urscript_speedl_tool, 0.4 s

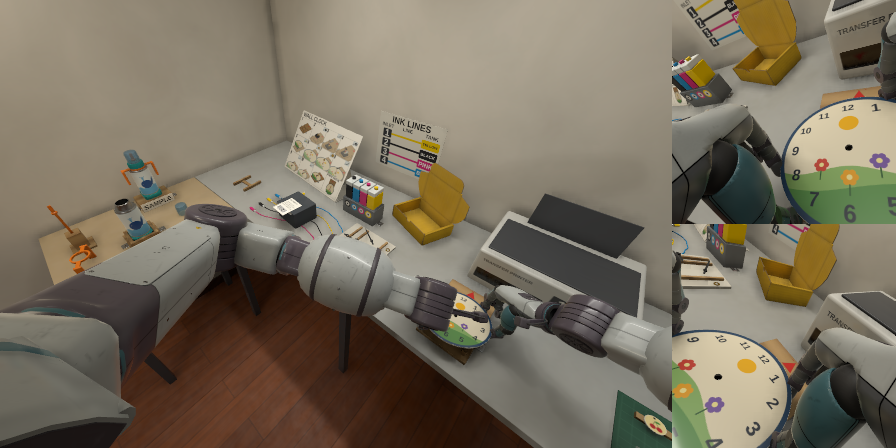R 411 674 374, -19 98 3, 13 -1 99, 26, tips 22 26 153, 22 91 155, 9 54 93. L 230 665 391, 8 100 -2, -13 -1 -99, 24, tips 22 -27 153, 22 -90 155, 9 -54 87. Base. Camera 718, 0 66 75, 100 0 0

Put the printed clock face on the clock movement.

speedl(in_tool([0.001, 0.001, 0.001, 0.00, 0.00, 0.00]), a=5) # right
rq_move(201) # right
set_thumb([0.000, 0.000, 0.000]) # right
set_index([0.000, 0.000, 0.000]) # right
set_middle([0.000, 0.000, 0.000]) # right
speedl(in_tool([0.000, 0.000, 0.000, 0.00, 0.00, 0.00]), a=5) # left
rq_move(199) # left
set_thumb([0.000, 0.003, 0.003]) # left
set_index([0.000, -0.007, 0.001]) # left
set_middle([0.000, 0.001, 0.014]) # left
set_base([0.000, 0.000, 0.000])
